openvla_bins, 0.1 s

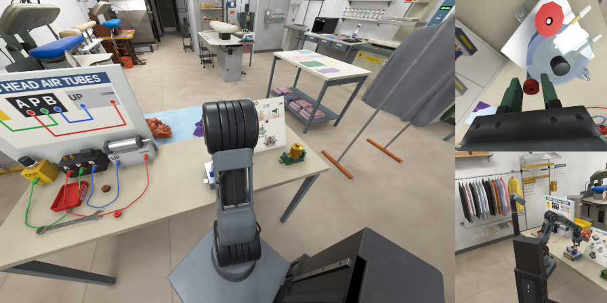R -49 13 751, -1 70 71, -27 68 -68, 35. Base. Head -48 45. Camera 665, 0 -70 -71

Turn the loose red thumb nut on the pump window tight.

128 128 128 129 98 98 94 128 128 128 128 128
